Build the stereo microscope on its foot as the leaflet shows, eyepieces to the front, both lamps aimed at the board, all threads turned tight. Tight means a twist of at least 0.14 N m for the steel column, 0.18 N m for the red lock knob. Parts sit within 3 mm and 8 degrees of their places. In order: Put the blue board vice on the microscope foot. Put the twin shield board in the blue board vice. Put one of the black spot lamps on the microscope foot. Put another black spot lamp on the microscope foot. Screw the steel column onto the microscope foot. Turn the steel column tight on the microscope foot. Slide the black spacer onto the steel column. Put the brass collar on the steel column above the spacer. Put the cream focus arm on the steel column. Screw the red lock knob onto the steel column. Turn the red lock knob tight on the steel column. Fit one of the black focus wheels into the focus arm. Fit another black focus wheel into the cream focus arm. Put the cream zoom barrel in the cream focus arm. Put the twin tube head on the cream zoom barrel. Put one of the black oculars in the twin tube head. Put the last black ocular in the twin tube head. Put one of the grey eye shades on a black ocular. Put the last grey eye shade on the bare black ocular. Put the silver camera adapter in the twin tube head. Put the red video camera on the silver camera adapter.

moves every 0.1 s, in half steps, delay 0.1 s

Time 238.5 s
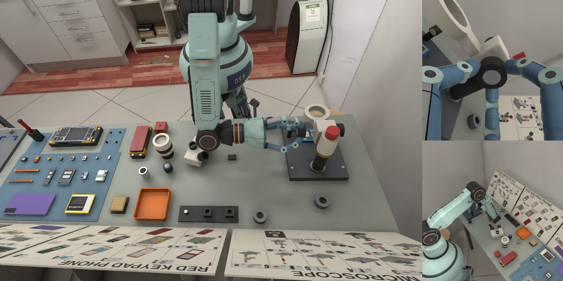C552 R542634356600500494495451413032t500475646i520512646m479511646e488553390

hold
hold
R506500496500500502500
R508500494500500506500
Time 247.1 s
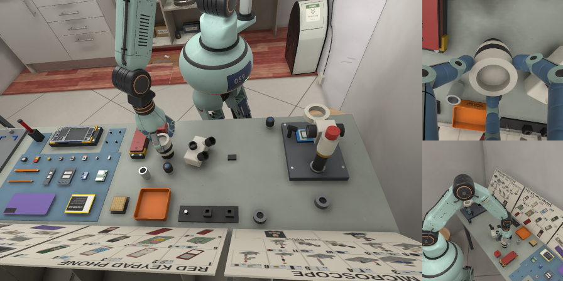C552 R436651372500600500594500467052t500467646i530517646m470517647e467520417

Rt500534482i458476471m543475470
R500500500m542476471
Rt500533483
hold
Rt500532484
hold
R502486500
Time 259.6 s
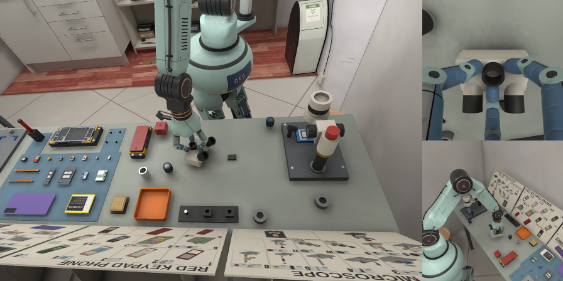C552 R462656368500600499579500561030t500478647i521512646m480512646e481520412

Rt500502500i496498500m504498500
Rt500499500i496498500m499500500
Rt500499500i496498500m499500500
Rt500505498i496498498m505497498
Rt500512496i489494495m513493494
Rt500517492i483490490m520489489
Rt500517492i482490490m520488489
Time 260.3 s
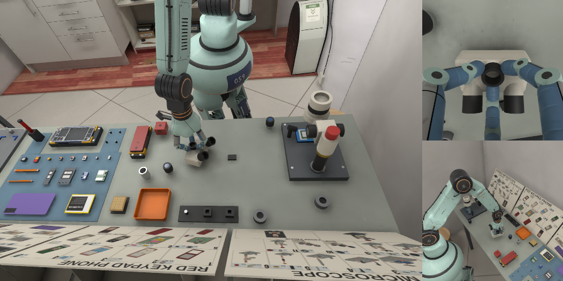C552 R462657368500600499579500561023t500482646i517510646m483510646e481520412

R500504502502500500500t500515493
Ri482490490
hold
hold
R504482502500502500500
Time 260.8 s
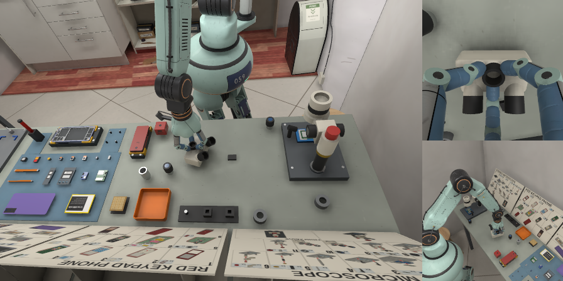C552 R462657368500600500579500561022t500482646i517509646m483510646e481521412

R510458502500508500500
R532442502500528500500
R556436504502550500500
R568442503502564500500
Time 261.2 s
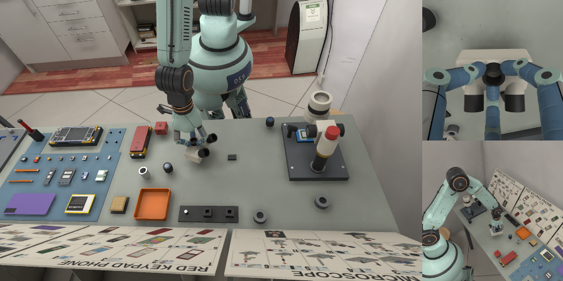C552 R466649368500600500585501552022t500482646i517509645m483510646e484516417

R568452501500568498500
R560460502500568498500
R556464504500568498500
R552468504500568500500
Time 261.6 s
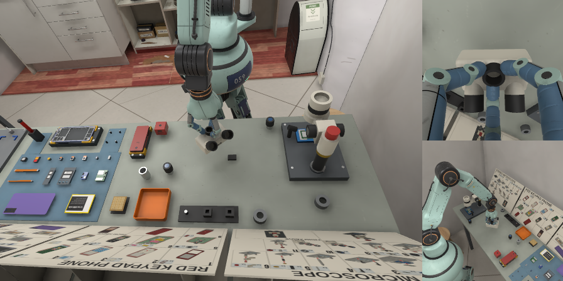C552 R480639369499600500600501505022t500483646i517509645m483510646e492510424

R550468502502568500500
R550468502500568498500i481491490m520488488
R548470504500568498500
R546470502500568500500
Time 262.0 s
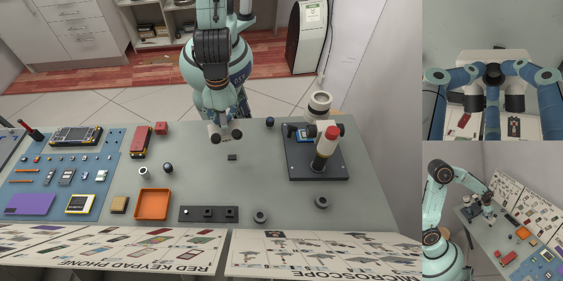C552 R491632369499600501589501455022t500483646i517509646m483510646e497507429

R544472502500568500500
R544472502500568498500
R546472504500568498500
R546472504502568500500
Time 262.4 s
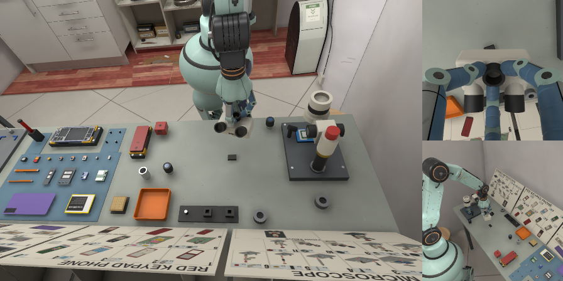C552 R501626369500600501555501416022t500483646i517510646m483510646e501504433

R546472502502570500500
R546472502500570500500
R544472502500568502500
R544474504500566502500
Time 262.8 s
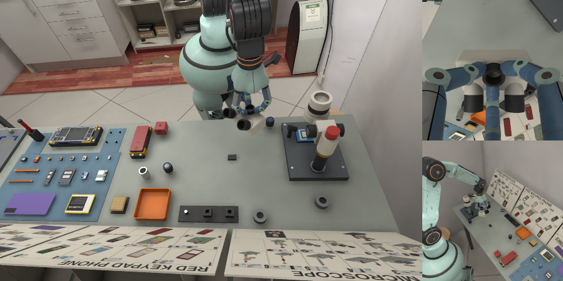C552 R512620370500600502505502400022t500483646i517510646m483510646e504503437

R546474504500568500500
R544474504500568500500
R544474504502568500500
R544472502502568500500
